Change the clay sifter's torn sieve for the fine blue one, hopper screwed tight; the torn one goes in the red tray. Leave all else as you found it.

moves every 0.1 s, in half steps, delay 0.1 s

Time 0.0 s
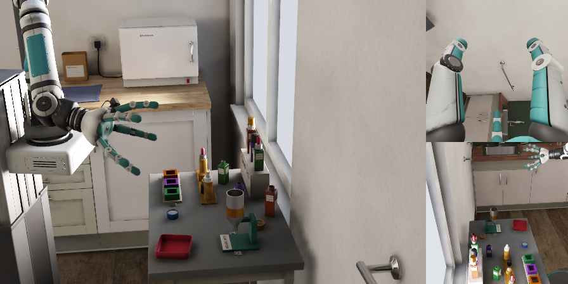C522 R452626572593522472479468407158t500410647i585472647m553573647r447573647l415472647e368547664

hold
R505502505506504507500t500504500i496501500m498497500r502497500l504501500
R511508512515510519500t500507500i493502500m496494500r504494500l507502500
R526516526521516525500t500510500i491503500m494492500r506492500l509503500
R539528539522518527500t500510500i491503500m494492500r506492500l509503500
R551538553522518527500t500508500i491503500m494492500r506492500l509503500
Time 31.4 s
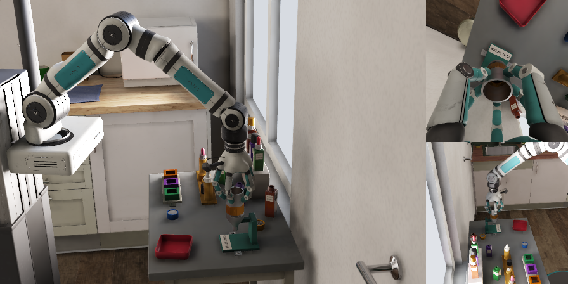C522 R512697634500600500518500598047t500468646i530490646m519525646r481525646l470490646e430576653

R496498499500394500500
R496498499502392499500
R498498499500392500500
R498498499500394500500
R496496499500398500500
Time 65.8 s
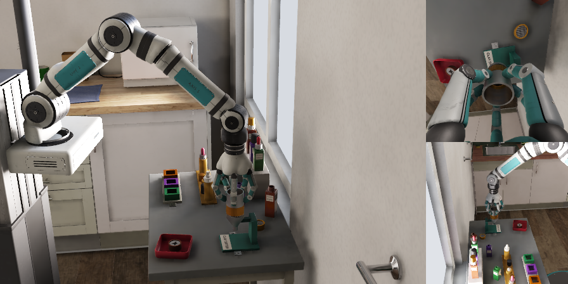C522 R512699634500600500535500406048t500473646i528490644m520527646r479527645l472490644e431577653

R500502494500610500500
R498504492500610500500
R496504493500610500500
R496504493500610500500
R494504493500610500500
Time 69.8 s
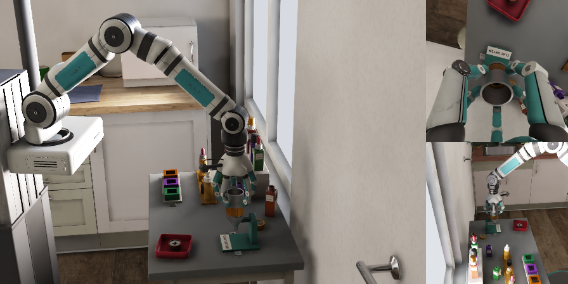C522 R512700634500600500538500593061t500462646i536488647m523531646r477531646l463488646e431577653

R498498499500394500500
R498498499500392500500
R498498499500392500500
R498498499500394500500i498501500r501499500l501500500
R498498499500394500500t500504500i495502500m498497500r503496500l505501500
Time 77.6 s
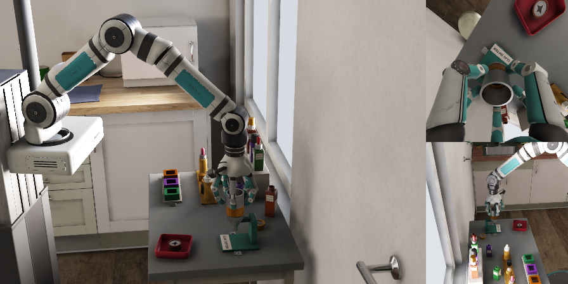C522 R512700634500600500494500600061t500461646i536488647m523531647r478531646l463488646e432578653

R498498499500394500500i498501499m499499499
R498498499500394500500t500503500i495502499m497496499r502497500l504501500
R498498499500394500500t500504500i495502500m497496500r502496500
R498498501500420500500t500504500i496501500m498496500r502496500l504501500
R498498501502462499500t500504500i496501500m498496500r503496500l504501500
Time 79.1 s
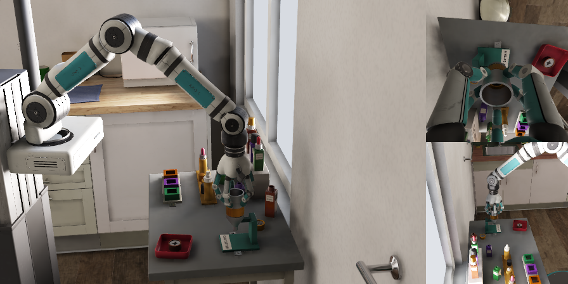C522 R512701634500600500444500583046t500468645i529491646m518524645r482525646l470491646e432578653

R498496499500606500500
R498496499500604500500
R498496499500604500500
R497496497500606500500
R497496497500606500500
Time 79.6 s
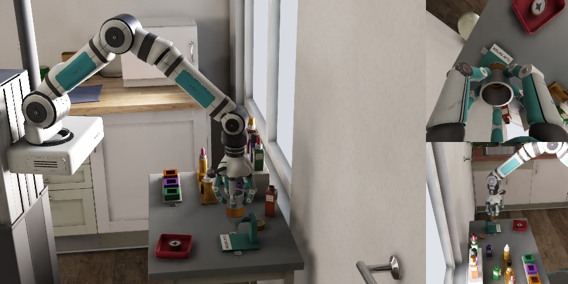C522 R512701634500600500537500593046t500468645i529491646m518524645r482525646l470491646e432578653

R497496497500606500500
R497496497500606500500i461513473r522467473l540509474
R496496499500604500500
R496496499500604500500
R496496499500606500500
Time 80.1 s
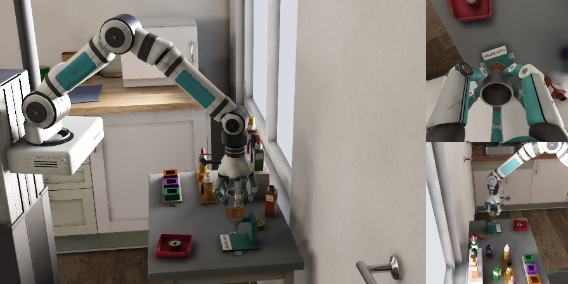C522 R512701634500600500598500522046t500468645i530491646m517525645r482525646l470491646e432578653

R495496497500606500500
R496496499500604500500
R496496499500604500500
R496496499500606500500
R496496499500606500500
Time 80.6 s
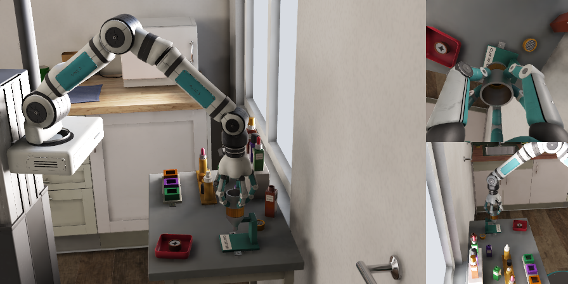C522 R512701634500600500573500432046t500468645i530492646m517525645r482524646l470490646e432578653

R496496499500606500500
R496496499500606500500i460511473
R496496499500604500500
R496496501500604500500
R496496501500606500500
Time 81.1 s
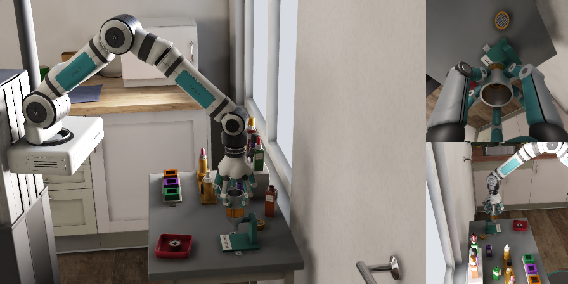C522 R512701633500600500485500401046t500468645i530491646m517525645r482524645l470490646e432578653

R496496501500606500500
R496496501500594500500
R498496501500578500500
R498496501500568500500
R498496501500566500500
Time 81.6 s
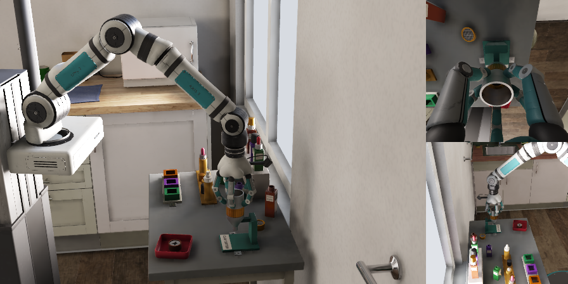C522 R512701633500600500416500446046t500468645i530491646m517525645r482524645l470490646e432578653

R498496501500566500500
R498496501500564500500
R498496499500552500500
R498496499500534500500
R498496499500518500500
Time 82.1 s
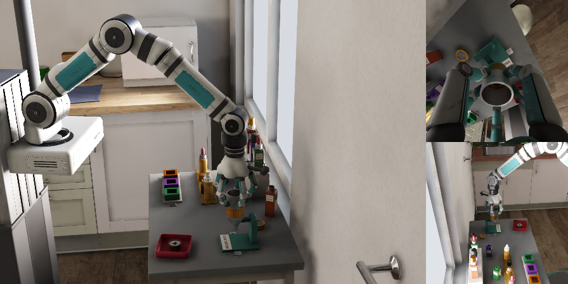C522 R512701634500600500400500497046t500468645i530491646m517525645r482524645l470490646e432578653

Ri460510473m478467474
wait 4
R498494499
hold
hold
R499492498t500521490i470508484m484476484r517476484l530508484
R499490498t500506498i490502497m495492497r506492497l509503497
Rt500499500i500500501m500500501r500499500l501500500
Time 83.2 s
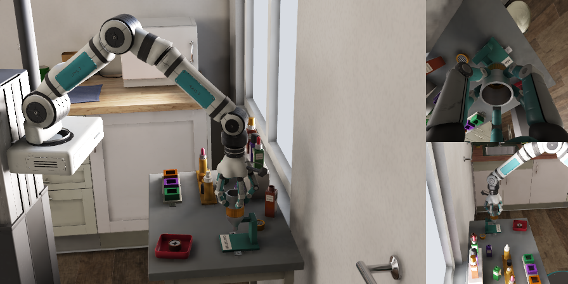C522 R512701633500600500400500502047t500467646i530491646m518525646r481525646l469490646e432578653

Ri500500499m500500499r500500499l500500499
Rt500500499i500500499m500500499r500500499l500500499
Rt500500499i500500499m500500499r500500499
Rt500497500i503499500m501501500r499501500l498499500
Rt500496500m502502499r499502499
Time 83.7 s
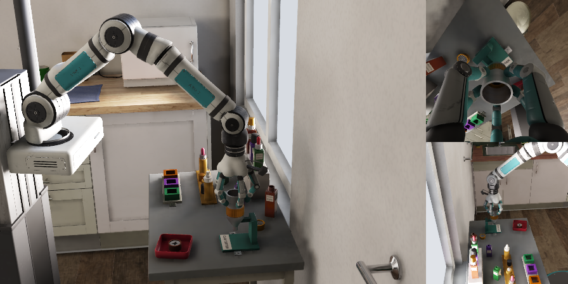C522 R512700633500600500400500501053t500465645i532490646m519527646r479528646l467490646e431577653

R496498501500490500500t500498500l498499499
R496500501500454500500l499499500
R496500499500416500500i503499500m502502501r499502501l498499500
R498498499500398500500t500499501m502502501r499502501
R498498499500396500500i502499500m502502501r499502501
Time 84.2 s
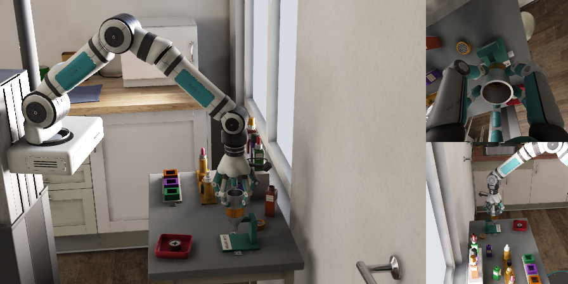C522 R512700633500600500412500452058t500462646i536489646m522530646r478530646l464488646e431577653

R498498499500396500500i501499500l499500500
R498498499500394500500t500499500m501501500r499501500
R498498499500394500500t500499500r499501500
R498498499500396500500t500500501r501500500
R498498501500396500500t500504500i496501500m498497500r503497500l503501500
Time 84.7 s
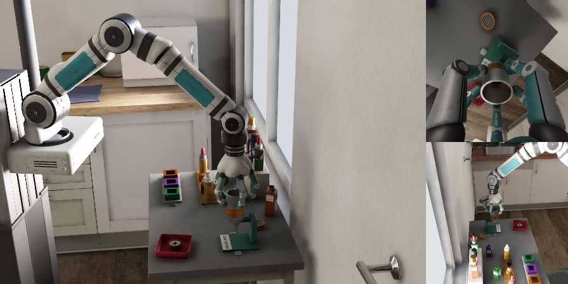C522 R512700633500600500490500400062t500461647i537488646m523531646r477531646l463488646e431577653

R498498501500396500500t500505500r503496500
R498498499500422500500t500505500i495501500m497497500r502496500l503501501
R498498499500464500500t500505500i495501500m497497500r502496500l503501500
Rt500505500i496502500m497497500r503496500l504501500
Rt500500499i501500500m498497500r503496500l505501500
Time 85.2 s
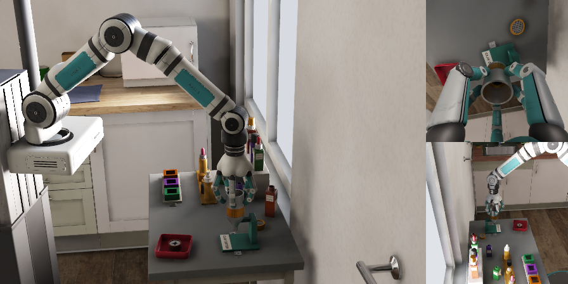C522 R512700634500600500544499410050t500467647i532490647m520528646r480527647l468490646e431577653

Rt500499499m501500500r500500499l504501500
Rt500509497i489503496m494492497r506491496l509503497
Rt500522491i472509486m484479487r516478486l523508487
R498502501t500531484i460513475m476468475r524468475l536512476
Rt500532482i459513472m476466472r525466472l538512473
Rm476466473l538512474
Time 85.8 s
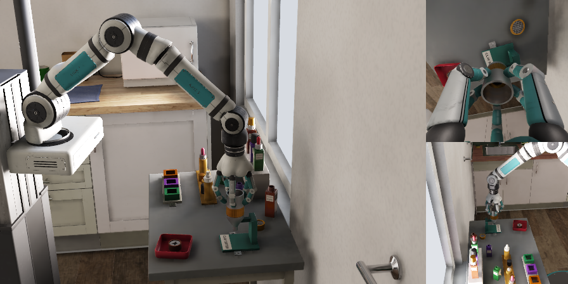C522 R512700634500600500543500410046t500469646i531492646m518526646r482525646l471491645e431577653

Ri460511473
Rl537511475
R498500499500506500500
R498500499500528500500
R498500499500552500500
R498500499500564500500
R498500499500566500500
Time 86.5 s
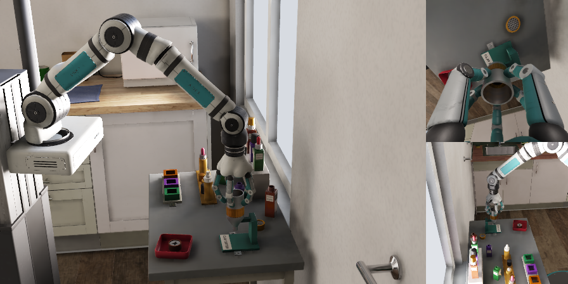C522 R512700634500600500519500402046t500469646i531492646m518526646r482525646l471491645e431577653

R498500499500566500500
R499500498500566500500
R499500498500566500500
R499498498500566500500m474468473r521465473l537508475
R499498498500568500500
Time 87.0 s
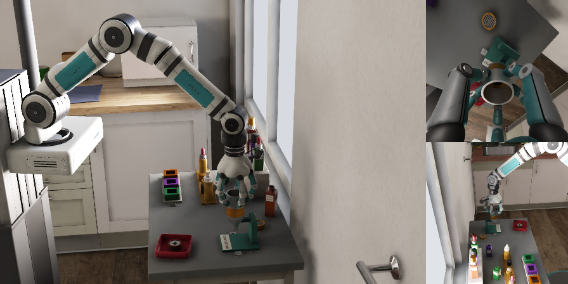C522 R512700634500600500462500408046t500469646i530489646m521524646r485526645l471494645e431578653

R499498498500570500500i461517473m471471474r518463474l538503476
R498498499500568500500i464522474m467474475r514461474l540497476
R498498499500568500500i467527474m464478474r510458474l541490475
R498496499500570500500i471531475m462482475r505456474l543483475
R496496501500568500500t500531482i476536477m460486477r502454474l545475474
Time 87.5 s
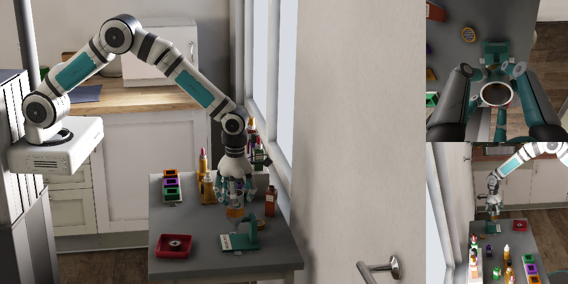C522 R512701633500600500417500444045t500469646i519478643m526513643r496531644l468509643e432578653

R494494502500554500500i480539478m459490478r498452474l546466474
R494496502500482500500t501530481i485543479m458494478r494449473l547462473
Rt501530482m455498479r491448473
Rt501529483m455497478l548464473
hold
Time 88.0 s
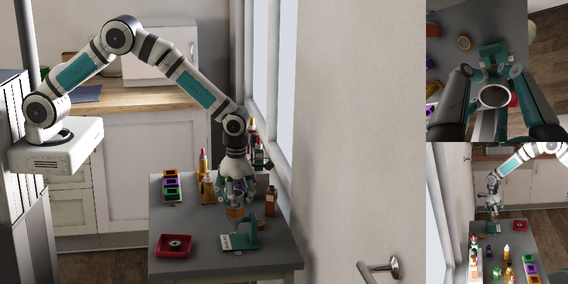C522 R513701632500600500413500451042t500471645i514478642m523511643r496532644l464509643e432578652

Rt501529482r496448471l550468472
R493496506t501519491i484526486m471494487r505460479l544482479
R493494506t500503499i498504499m495499499r500494499l506498499
Rt500499500i501500500m500501500r500500501l499500500
Rr499500500
Rt500500499i500501499m499501500r499500500
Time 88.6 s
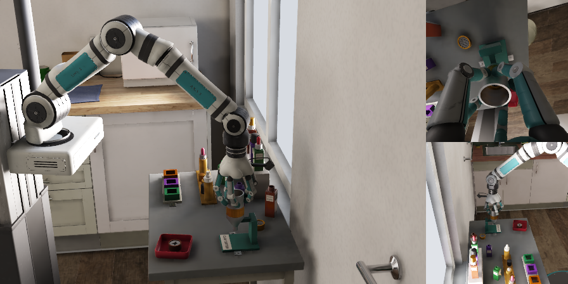C522 R513701633500600500412500452047t500468646i517476643m527512643r496534644l463509643e432578653

Ri500501499m498501499l499499500
Rt500497499i502501499m499503499r496502500l496498500
Rt500493500i512500501m503511501r491505500l495489502
Rt500492501i518505503m499517503r485502502l498487503
Rt500498501i517510504m499517503r489497502l502491502
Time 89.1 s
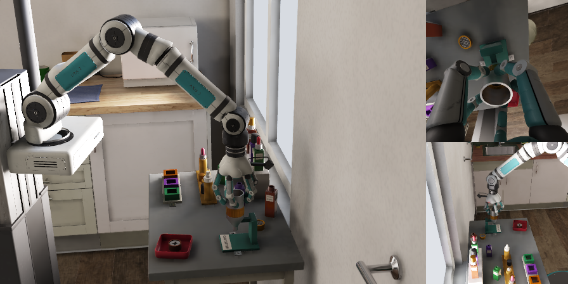C522 R512700633500600500412500452060t500462646i527477644m528522644r487537645l459500645e432578653

R498490499t500497501i511509503m496512502r490497502l500490502
R496478499t500495501i509504502m499508501r492500501l497490501
R494456502497500490500t500491500i509500500m502507500r492504500l493491500
R492432502494500477500i507499500m503505500r494504500l495495500
R490408503491500467500r496503500l497497500
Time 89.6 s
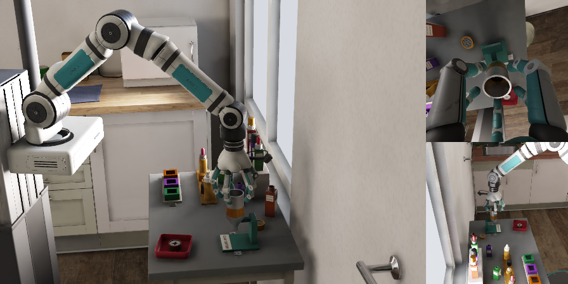C522 R512692634508600498413506452076t500453647i544485646m527537646r474537647l456487646e425571655

R490398503491500465500i502500500
R491404504493500465500
R493422504493500465500
R494444502491500467500
R494462500492500469500
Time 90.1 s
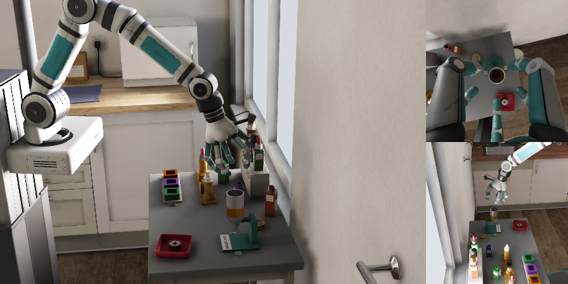C522 R511670634539591490419530450079t500452646i546485646m528538646r472539647l455485647e404556660

R496480499494500477500
R496492499
hold
hold
R499500498500498500500
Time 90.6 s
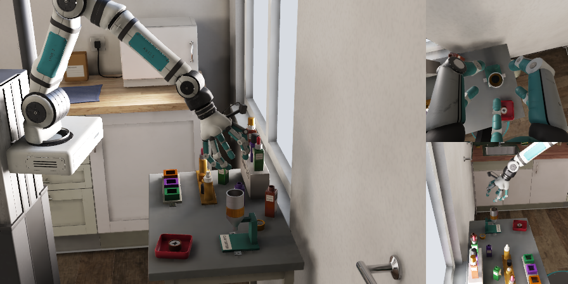C522 R511667635548587488422537449079t500452646i546485646m528538646r472539647l455485647e400554661

R499508498500486506500t500504500i497501500m498497500r502497500l504501500
R501520496498476515500t500505500i496502500m497497500r503496500l505502500
R502532493497470519500t500505500i496502500m497497500r503496500
R503538495497468521500i496501499m497497499r503496499l504502499
R501538496497468521500t500511497i485505496m491487496r509487496l515505496
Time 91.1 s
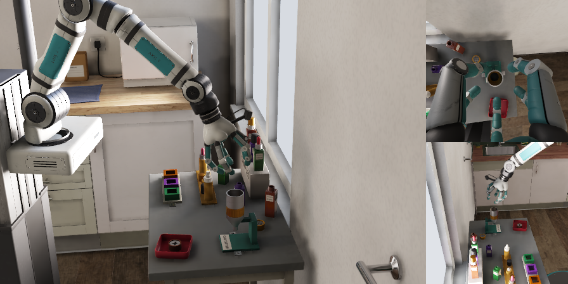C522 R512674634538592495430525433069t500457646i541487646m525535646r475534646l460487646e407558658

R499538496495468520500t500501500i499500500m500500501r500499500l501500500
R501538496495468520500m502502501r498503501l496499501
R501538498497468519500m504505502
R501538498497470519500
R499538498497470519500
